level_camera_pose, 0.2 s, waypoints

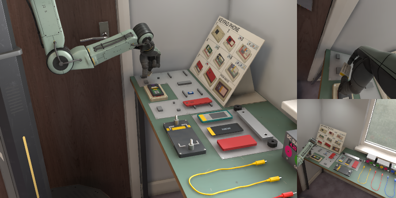R -25 618 1474, -1 100 1, 27 -1 96, 28, tips 22 24 129, 22 90 131, 8 53 80, -13 50 72. Camera 667, -2 45 89, 100 4 0
R494655618499600501527499596028t500500500i500500500m500500500r500500500

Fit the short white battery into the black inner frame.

R494654617500600501542499591013t500502499i500496499r500499501
